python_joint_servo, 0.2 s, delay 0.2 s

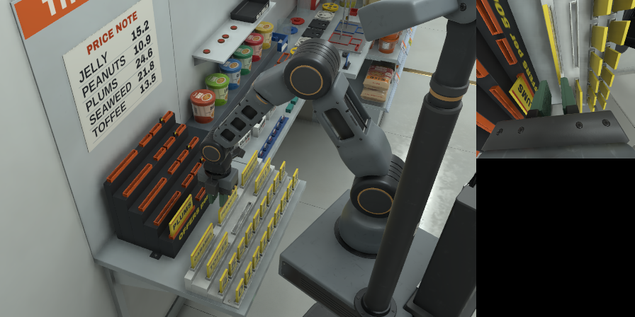R joints -21 28 118 0 33 -88, 432 141 948, 1 0 -100, -95 -32 -1, 20. Torso joints 575. Base. Camera -229 786 1897, 51 -56 -66, -74 -67 0
arm.servo_j([-0.361, 0.495, 2.063, 0.001, 0.573, -1.540])
arm.gripper.move(0.020)
torso.move(0.575)
base.move(0.000, 0.000, 0.000)

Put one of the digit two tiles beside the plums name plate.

arm.servo_j([-0.187, 0.409, 2.349, -0.001, 0.376, -1.714])
